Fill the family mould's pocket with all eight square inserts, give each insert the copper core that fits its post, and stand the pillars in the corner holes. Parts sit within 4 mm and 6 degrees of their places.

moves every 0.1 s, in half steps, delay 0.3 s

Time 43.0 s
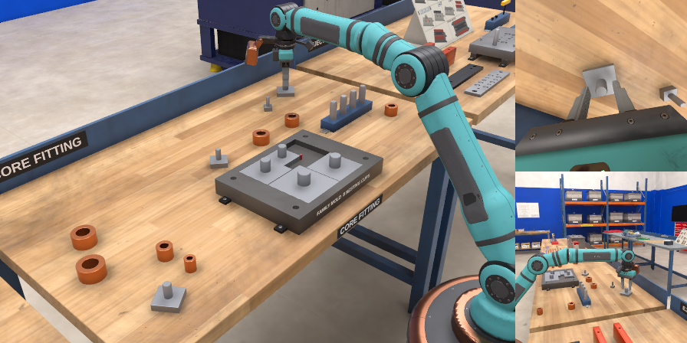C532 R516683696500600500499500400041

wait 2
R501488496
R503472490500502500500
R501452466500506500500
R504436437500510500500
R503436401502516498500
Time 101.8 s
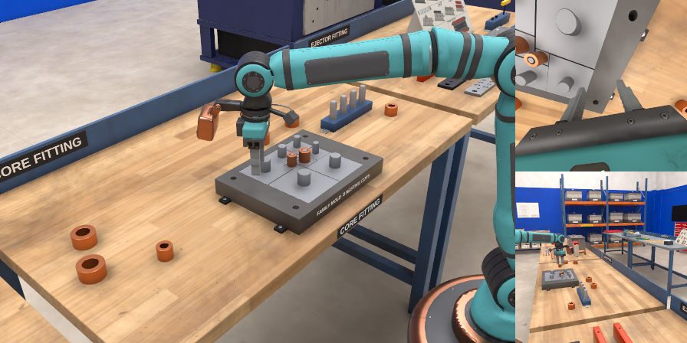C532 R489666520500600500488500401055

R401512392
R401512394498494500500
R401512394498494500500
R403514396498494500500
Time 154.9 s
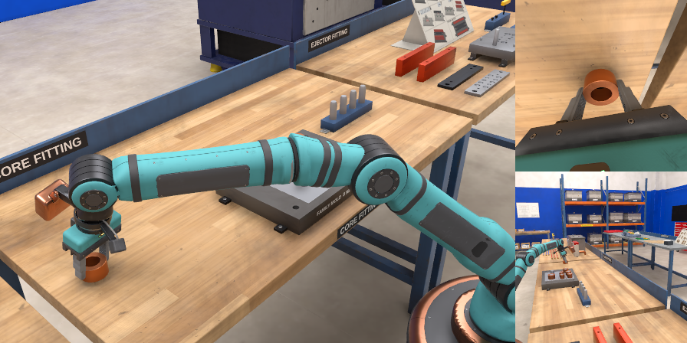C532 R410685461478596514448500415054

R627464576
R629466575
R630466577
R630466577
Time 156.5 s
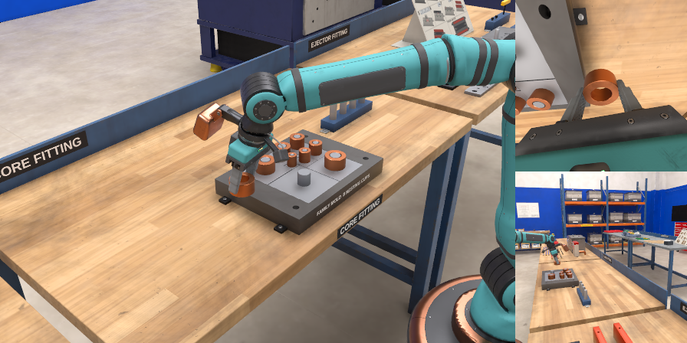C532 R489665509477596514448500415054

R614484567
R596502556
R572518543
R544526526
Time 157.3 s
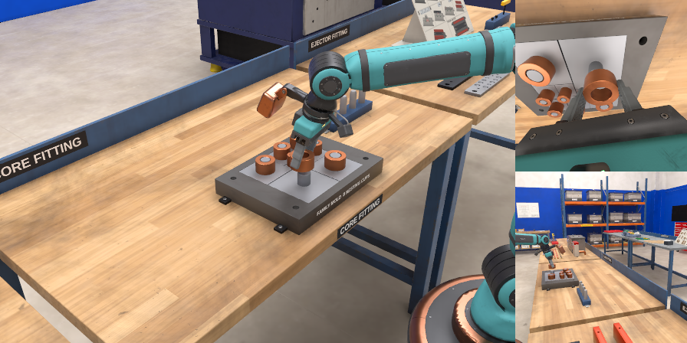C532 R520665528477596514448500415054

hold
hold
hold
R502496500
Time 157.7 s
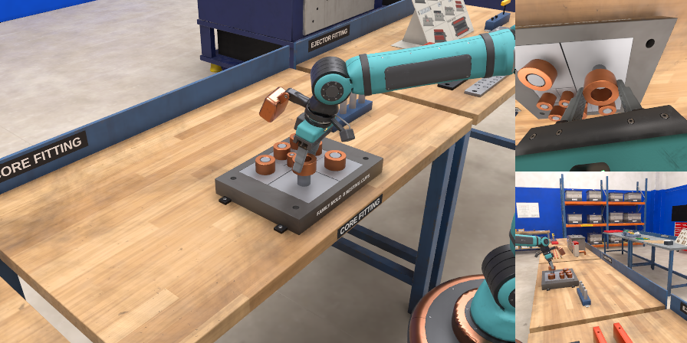C532 R521666528477596514448500415054

R502498500
R502502500
R502504500
R504506499
R504508499
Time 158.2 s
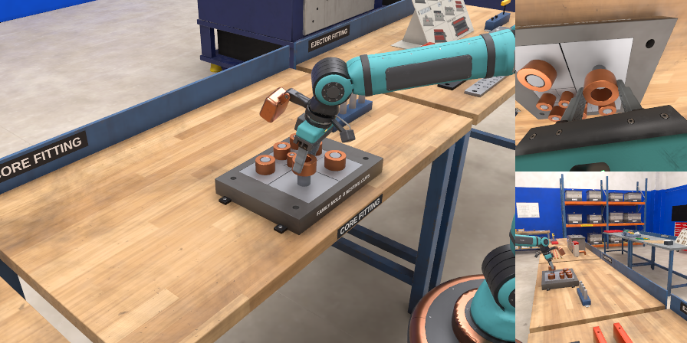C532 R521667528477596514448500415054

R504508499
R502508500
R502508500
R502508502
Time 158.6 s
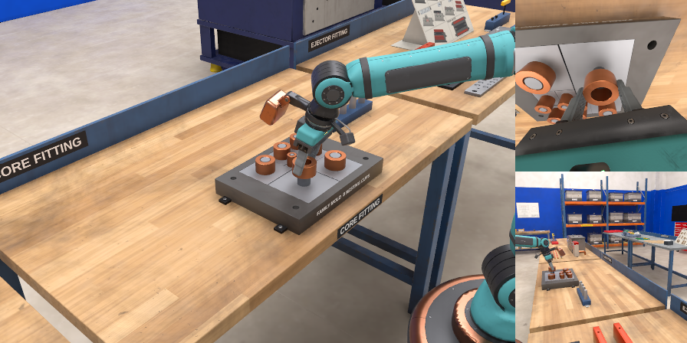C532 R521669528477596514448500415054

R504510501
R504510499
R504508499
R502508500
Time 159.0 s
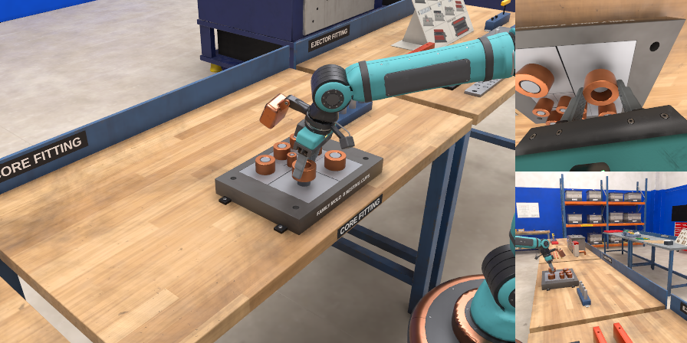C532 R521671528477596514448500415054

R502508500
R502508500
R502508500
R504508499
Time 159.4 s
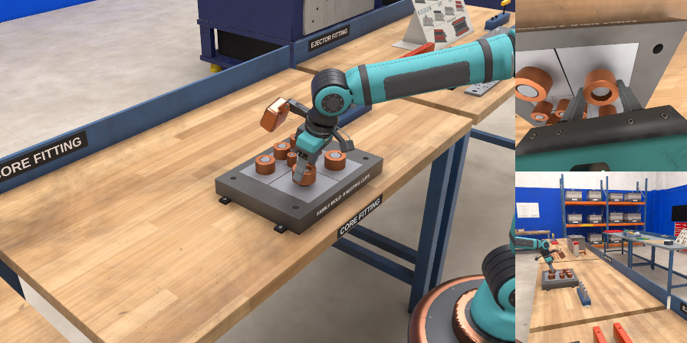C532 R521674528477596514448500415054

R504506499
R504502499
hold
hold
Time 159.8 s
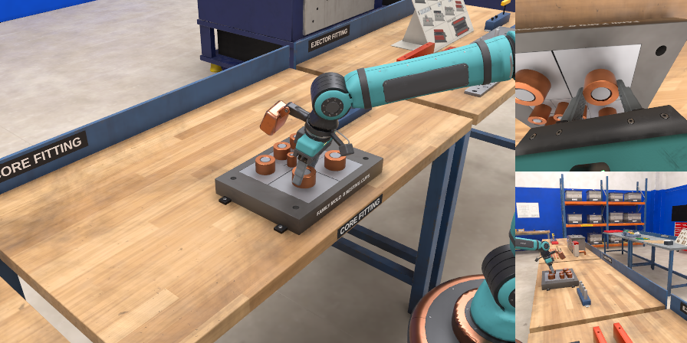C532 R521676528477596514448500415054

R502500500500500500514
hold
R502490500
R502474500
R505452503
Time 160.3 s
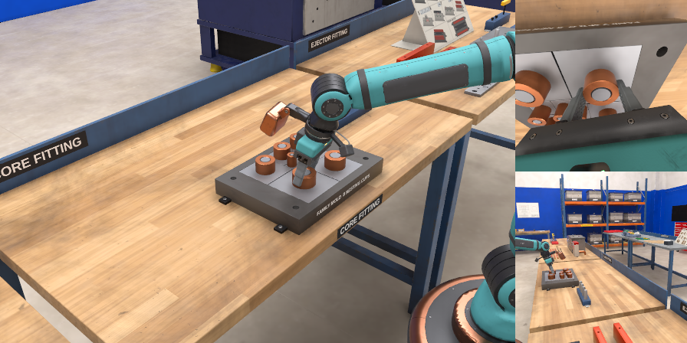C532 R521676528477596514448500415065

R505428509
R513422535500502498500
R524432573497504496500
R535454608495506493468
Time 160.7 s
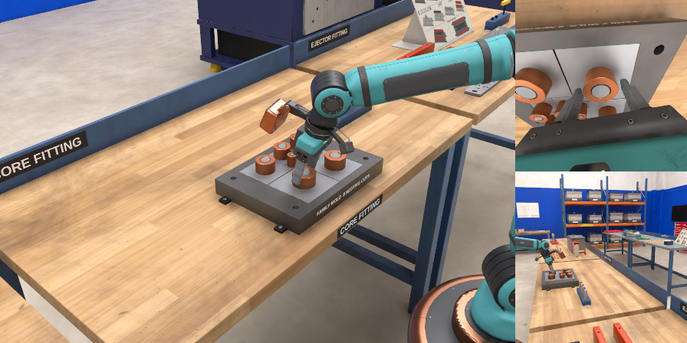C532 R521672528477596514448500415068

R540474630495506491500
R543486637495506491500
R543494639495506491500
R545498641495506491500
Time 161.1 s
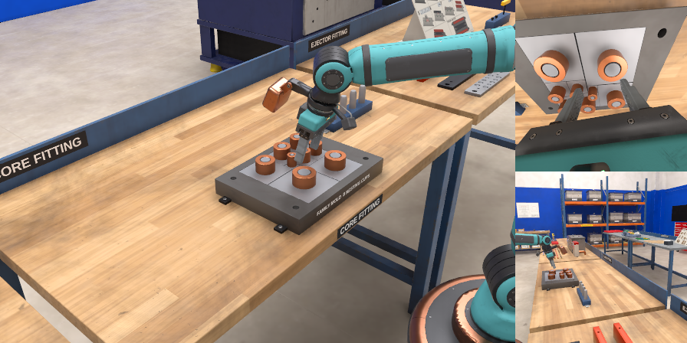C532 R525662540480597513446500416047

R545500639495508491500
R543500641495508491500
R543500641495508491500
R543500641495508491500
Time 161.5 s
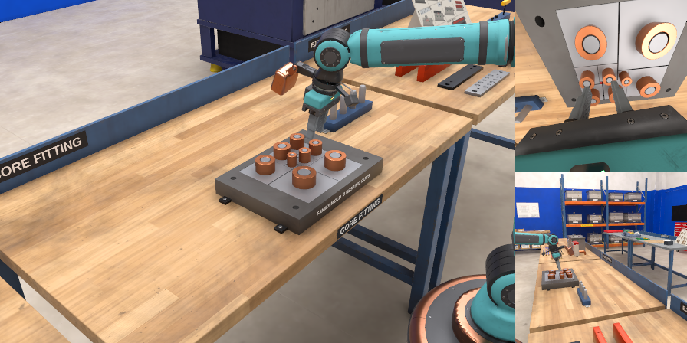C532 R531661562485598509443499418036

R543500641497506490500
R543500639495506491500
R543500639495506491500
R543500637495508491500
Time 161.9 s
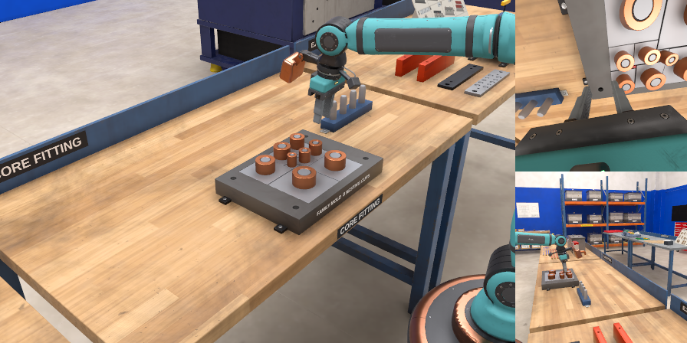C532 R538661585491599506440499420036

R543500636495508491500
R539502626495506493500
R533504609497506492500
R525510581
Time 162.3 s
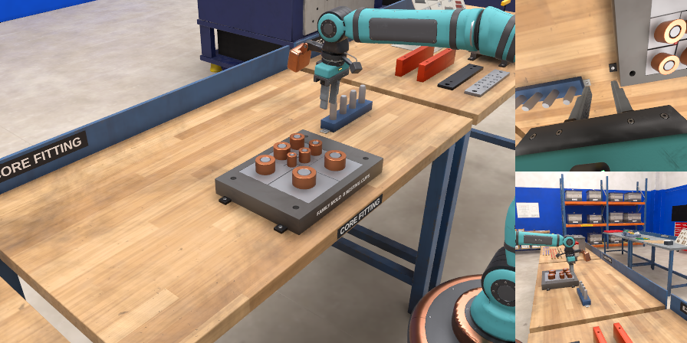C532 R545661608496600503437499423036

R517518550499502496500
R509518523
hold
hold
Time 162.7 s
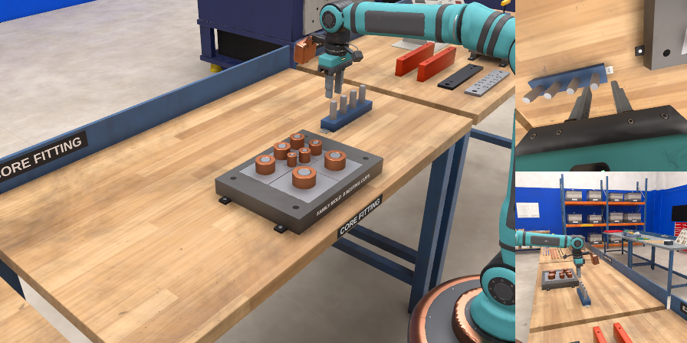C532 R550662625499600500434500425036

hold
hold
R500508498
R498526498
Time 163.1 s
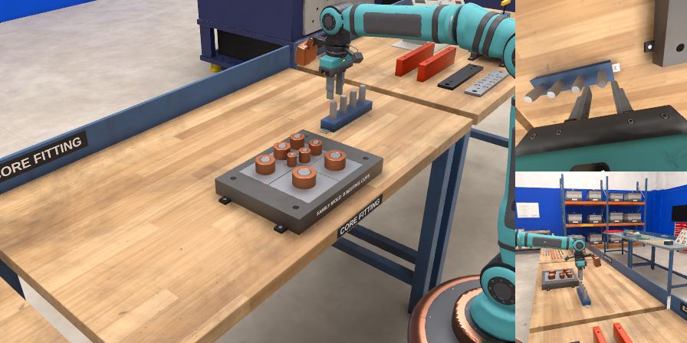C532 R551665627500600500434500425036

R498544498
R500558498
R502556498
R502544498
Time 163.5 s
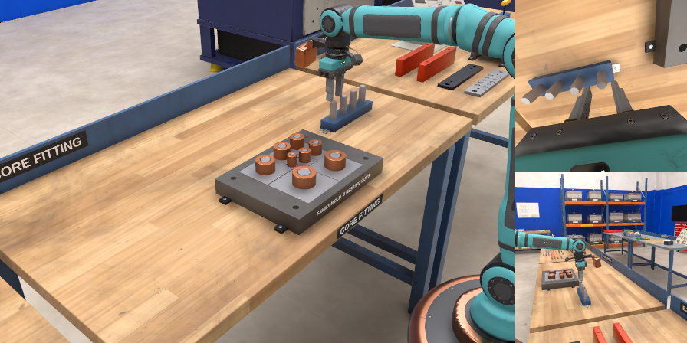C532 R550668627500600500434500425036

R502528498500500500464
hold
hold
hold
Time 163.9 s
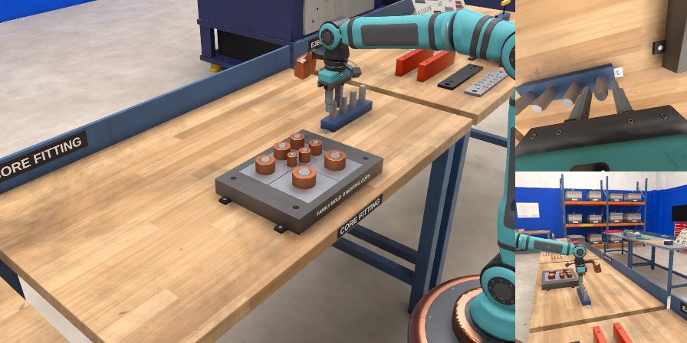C532 R550676627500600500434500425030

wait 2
R502490498
R502474498
R502444498
R501416496
R498390486
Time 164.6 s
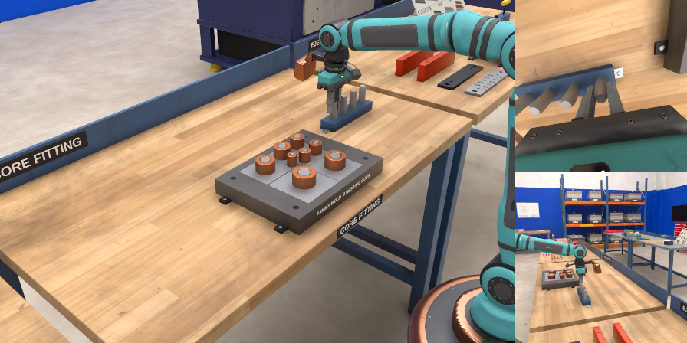C532 R550676627500600500434500425021

R492380471
R483390438
R475412408
R470438383
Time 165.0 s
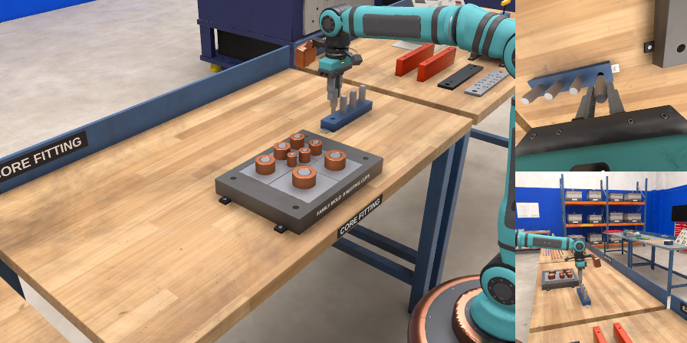C532 R550661625500600500434500425021

R468460369
R465478363
R465490361
R465498361
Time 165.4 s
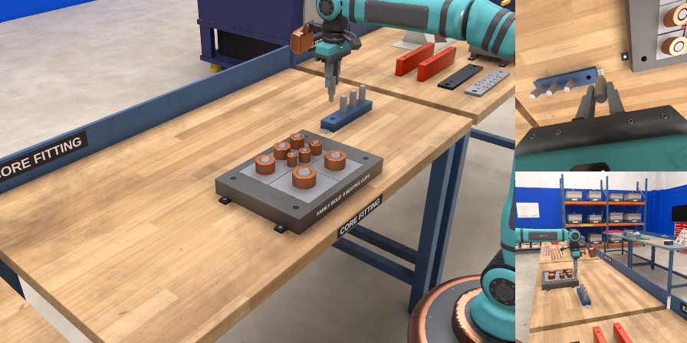C532 R545649609500600501434501425021

R465502359
R465504359
R463504360
R465504359
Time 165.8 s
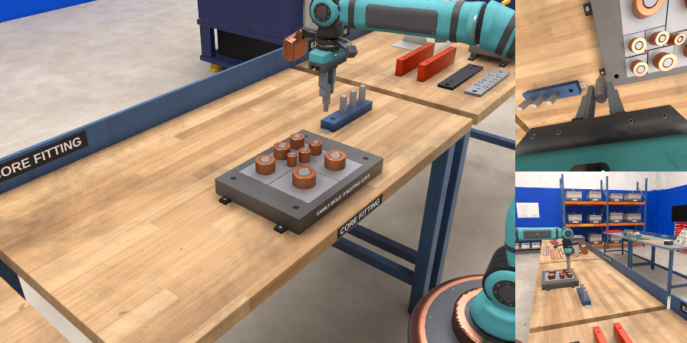C532 R539648586500600501434501425021

R465504359
R465504359
R463504362
R465504361
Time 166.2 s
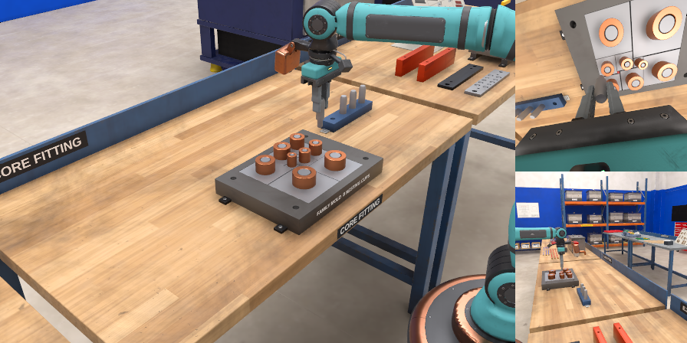C532 R533649564500600501434501425021

R465504359
R465504359
R463506360
R463510362
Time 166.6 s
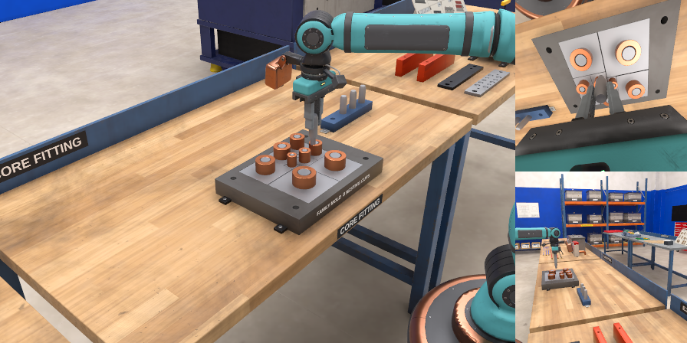C532 R526650541500600501434501425021

R465516363
R467530373
R471542387
R478554414
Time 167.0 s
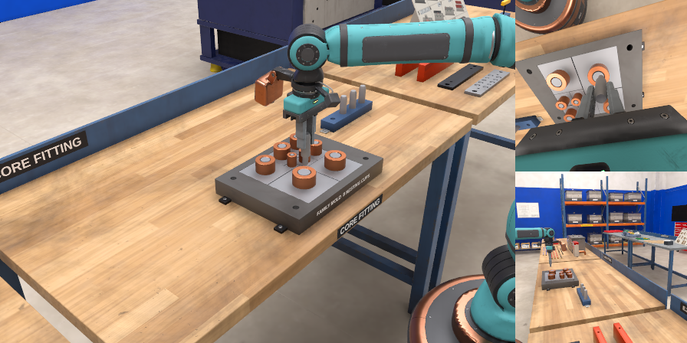C532 R520652519500600501434501425021

R486558443
R494552471
R500538488
R501520496
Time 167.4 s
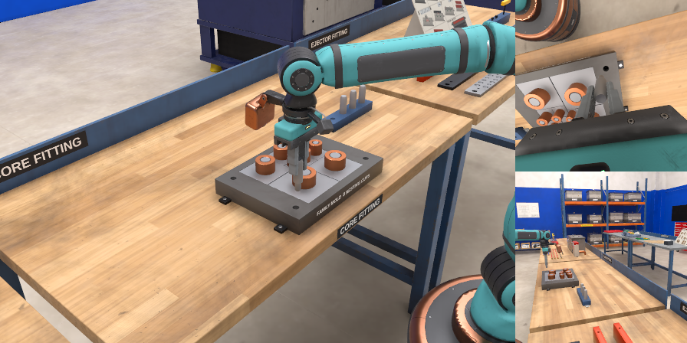C532 R516660503500600501434501425021

hold
R502500500
hold
hold
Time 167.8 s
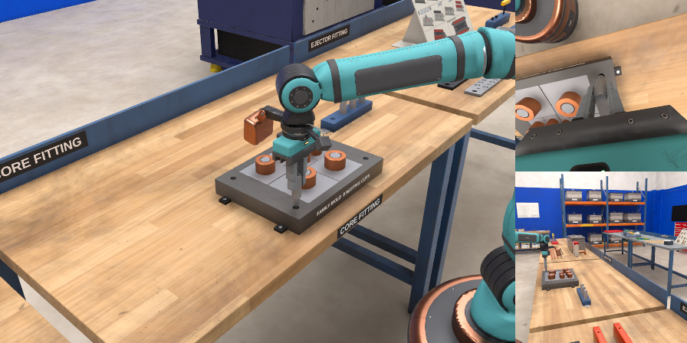C532 R515665502500600500434500425021

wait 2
R502500500
R502502500
R502506502
R502508502
R502510502
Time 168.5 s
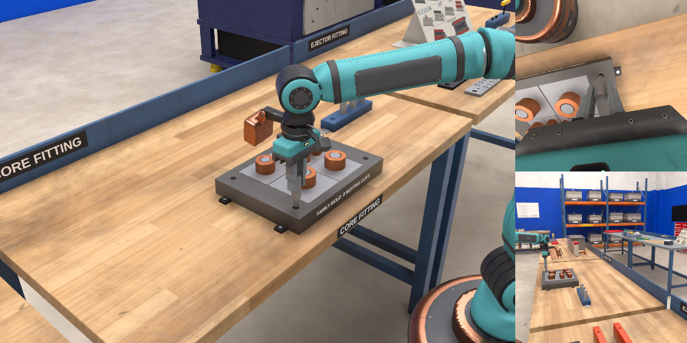C532 R515666502500600500434500425021

R502512500
R502512500
R502512500
R502510500
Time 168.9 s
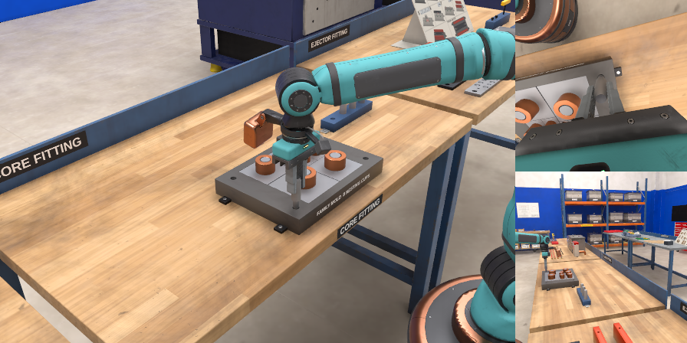C532 R515668502500600500434500425021

R504510499
R504510499
R504510499
R502510502
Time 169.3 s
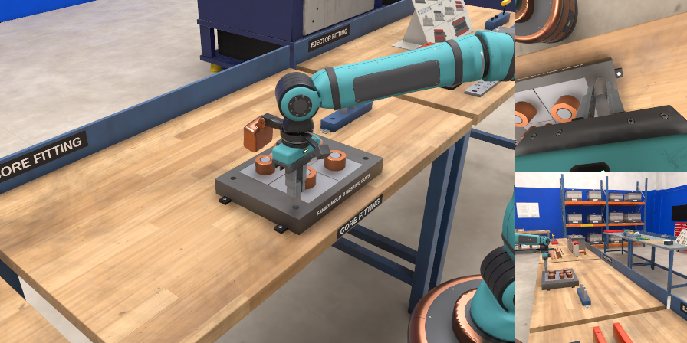C532 R515670502500600500434500425021

R502508502
hold
R502500500
hold
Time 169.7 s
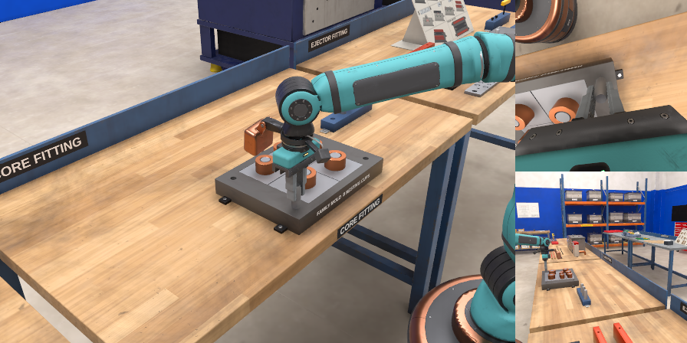C532 R515672502500600500434500425021

hold
R502500500500500500511
R504498499
R504490499
R504474501
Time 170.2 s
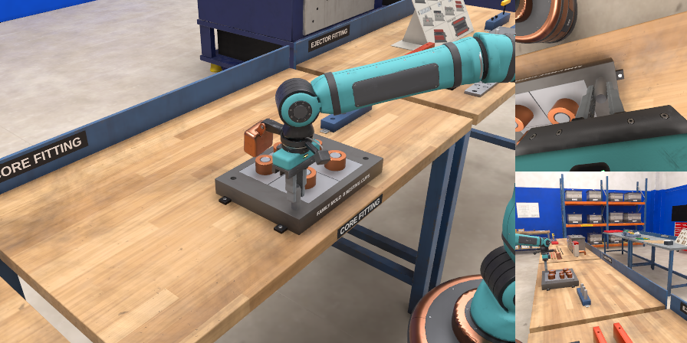C532 R515673502500600500434500425025

R502452502
R503428506
R509412523
R522412556
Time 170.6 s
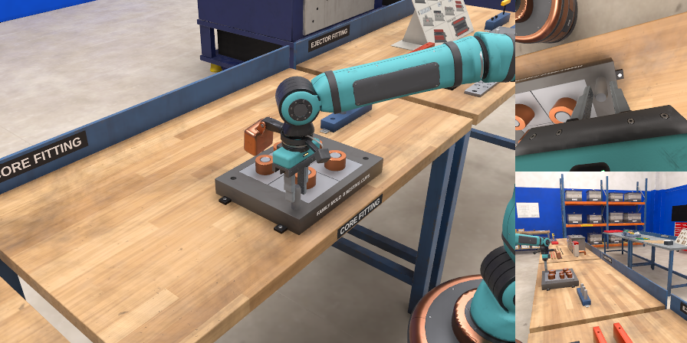C532 R515670502500600500434500425032

R532428588500500500504
R540450614
R544474627
R546488633
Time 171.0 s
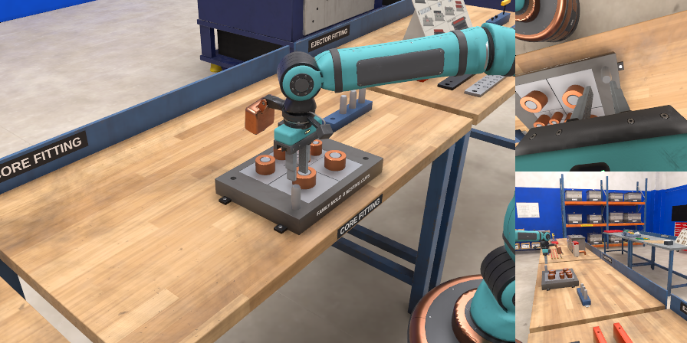C532 R517657509500600500434500425036

R547498635
R547502635
R547504635
R547504635
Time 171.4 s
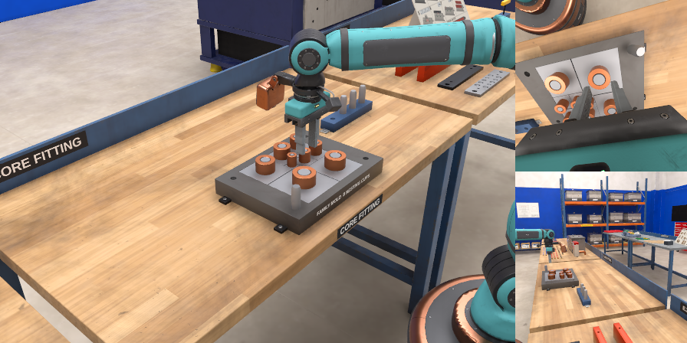C532 R524654530500600500434500425036

R547504635
R547506635
R547506635
R547506635
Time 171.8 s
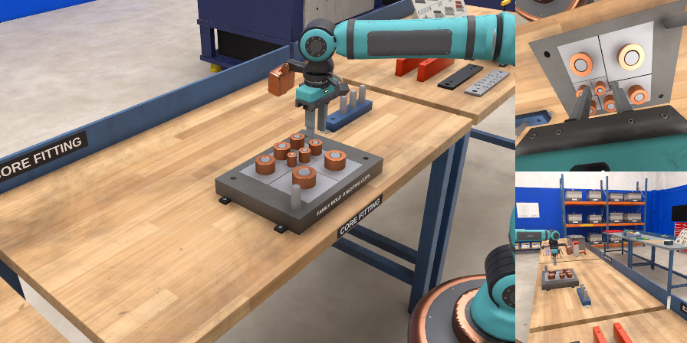C532 R531655551500600500434500425036

R545506635
R545504635
R545504635
R547504635
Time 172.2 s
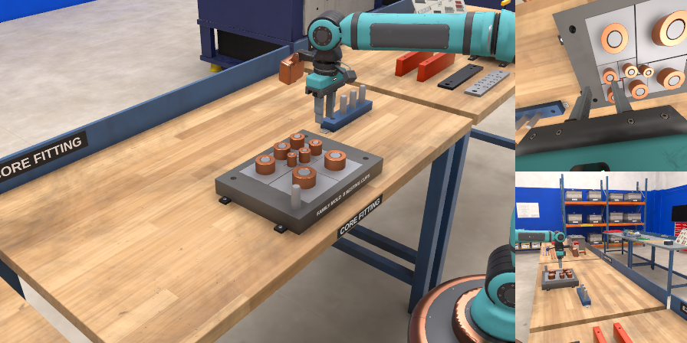C532 R539656573500600500434500425036

R547506635
R545506635
R545506635
R545506635
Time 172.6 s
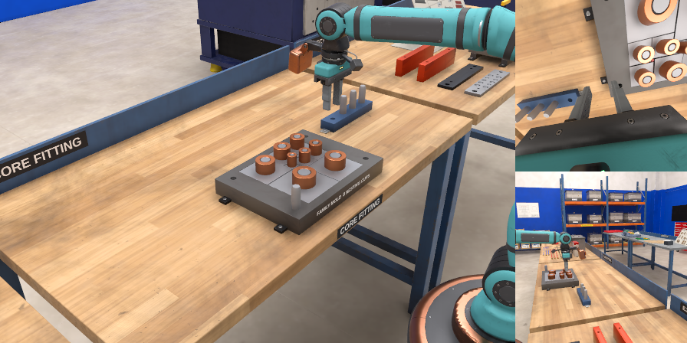C532 R546657595500600500434500425036

R544508633
R544508631
R540514618
R534520600
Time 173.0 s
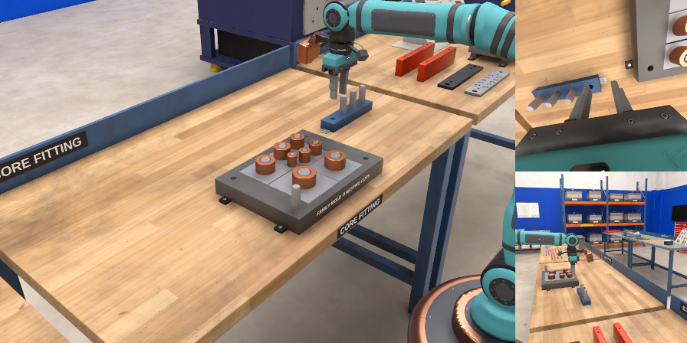C532 R553658617500600500434500425036

R526528571
R516530540
R506526517
hold
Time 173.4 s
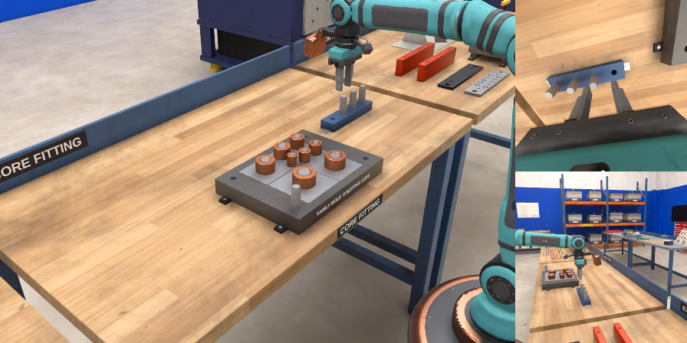C532 R559661634500600500434500425036

hold
hold
hold
R500502498
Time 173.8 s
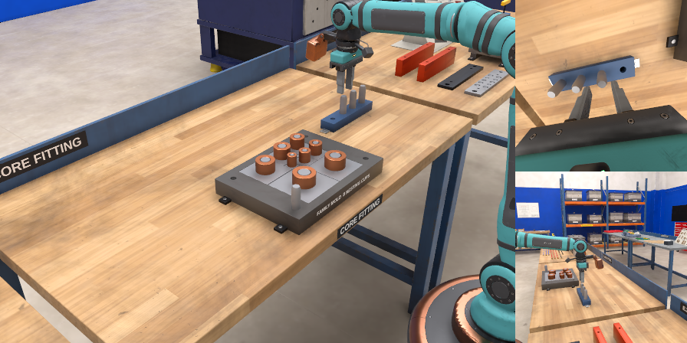C532 R560665637500600500434500425036

R500516498
R500534498
R500550498
R500558498
R500552498
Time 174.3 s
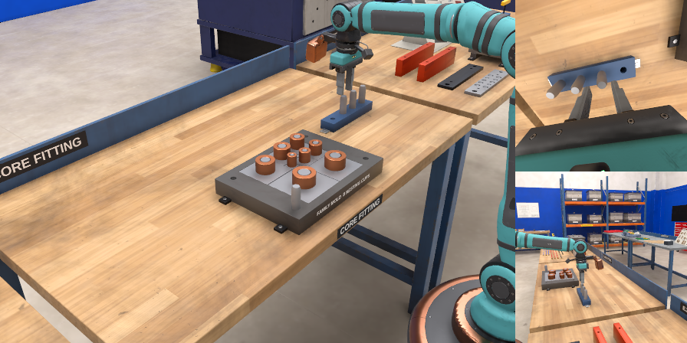C532 R559667637500600500434500425036

R500536498500502502464
R502520498
hold
R502502498500500500500
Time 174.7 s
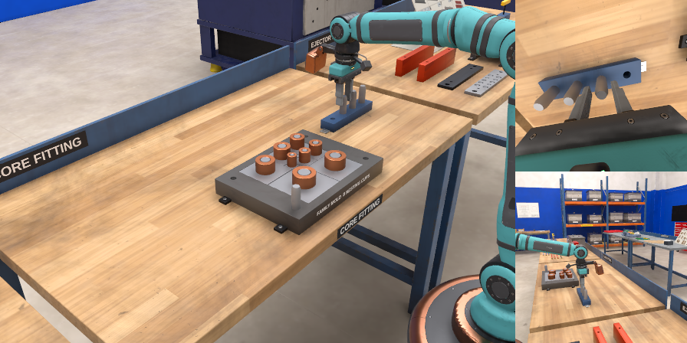C532 R559676637500600500434500425032

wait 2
R502490498
R502474498
R502444498
R499414496
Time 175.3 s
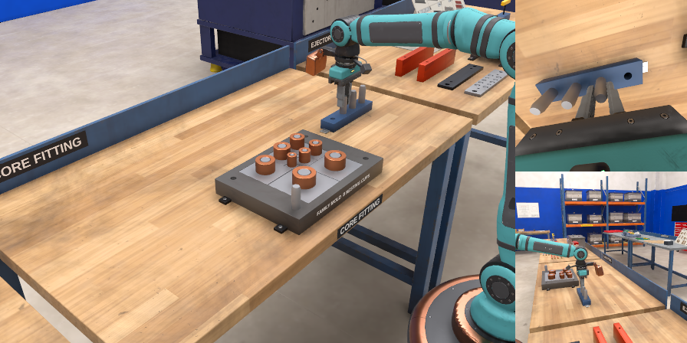C532 R559676637500600500434500425021

R492390487
R480378472
R460388447
R441410421
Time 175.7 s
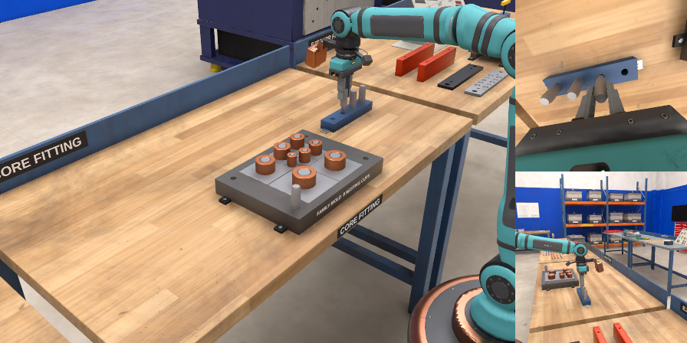C532 R559666636500600500434500425021

R424440401
R416462390
R412478387
R412490385
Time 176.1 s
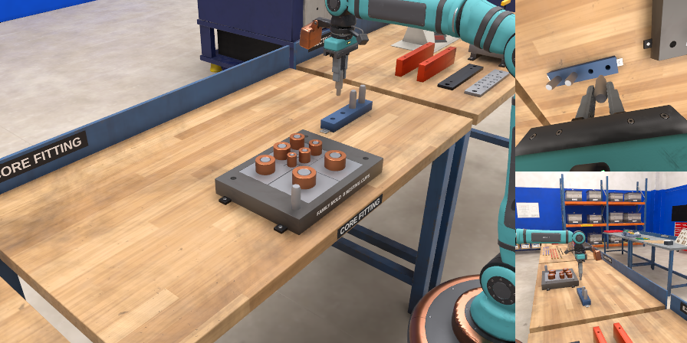C532 R551650626500600501434500425021

R411498383
R411502383
R411502383
R410504385
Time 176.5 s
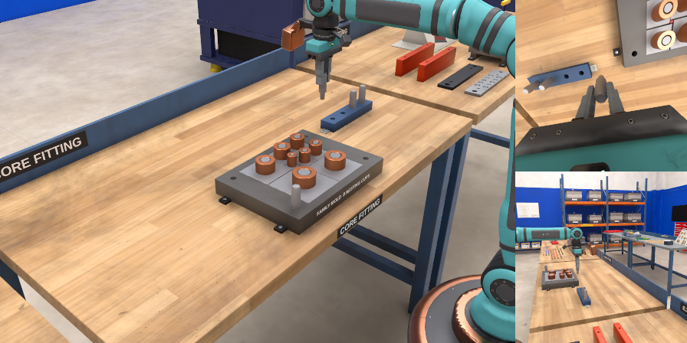C532 R536648608500600501434501425021

R410504385
R410504385
R411502383
R411502383
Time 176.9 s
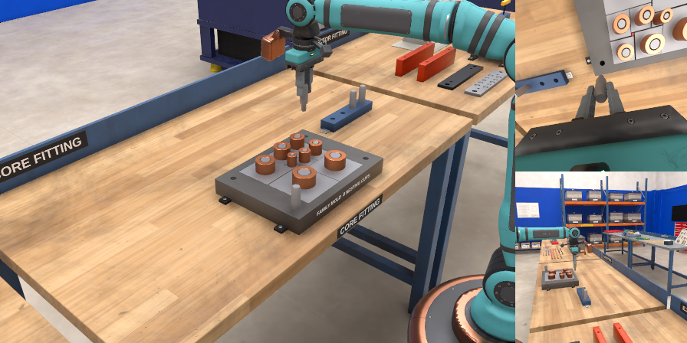C532 R521649589500600501434501425021

R411504383
R412504385
R412504385
R412504385
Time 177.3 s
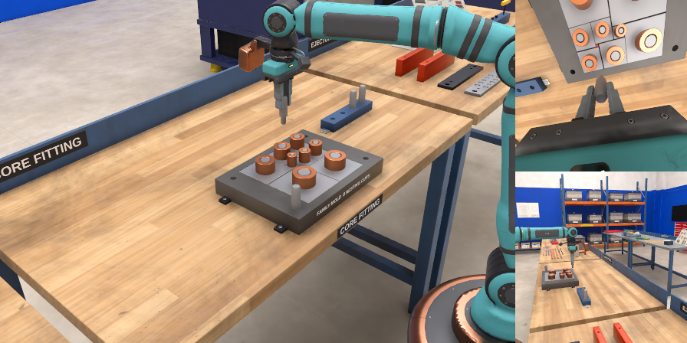C532 R507649571500600501434501425021

R410508385
R412514387
R419528396500500502500
R431542408
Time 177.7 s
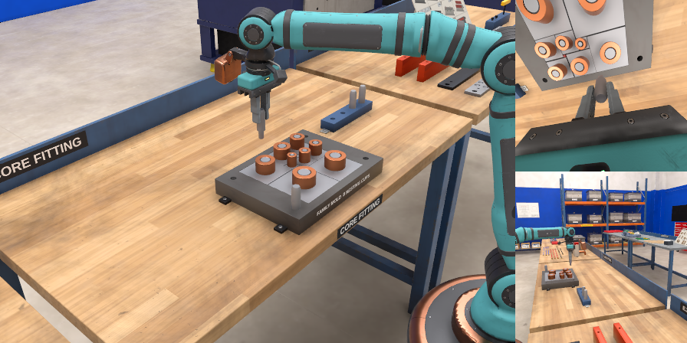C532 R492650552500600501434501425021

R453556436
R473564463
R490554485
R499538494
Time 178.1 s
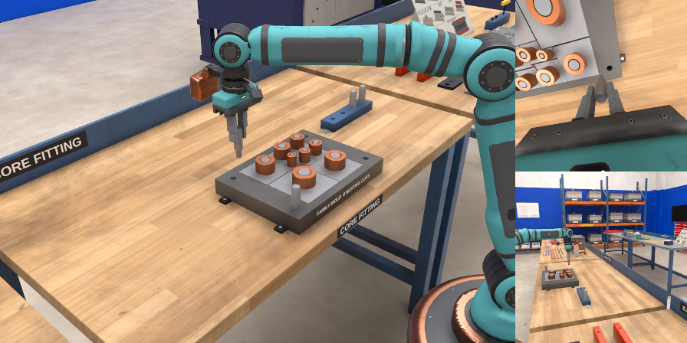C532 R479657536500600501434501425021

R502520498
hold
hold
hold
